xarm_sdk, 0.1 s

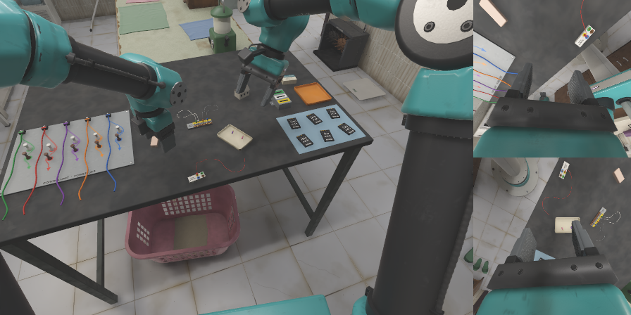R 575 -131 242, -22 37 -90, 63 76 16, 63. L 542 125 149, 1 0 -100, -76 -65 -1, 64. Camera 46 -11 637, 63 -9 -77, -14 -99 0
right.set_servo_cartesian([575.1, -131.2, 241.5, 169.9, -23.9, 144.7])
right.set_gripper_position(572)
left.set_servo_cartesian([542.2, 125.0, 148.9, -179.5, -0.1, -49.6])
left.set_gripper_position(575)

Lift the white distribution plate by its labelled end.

right.set_servo_cartesian([562.7, -107.2, 233.0, 169.9, -29.8, 137.2])
right.set_gripper_position(535)
left.set_servo_cartesian([517.8, 96.3, 114.9, -179.9, -0.5, -60.1])
left.set_gripper_position(529)
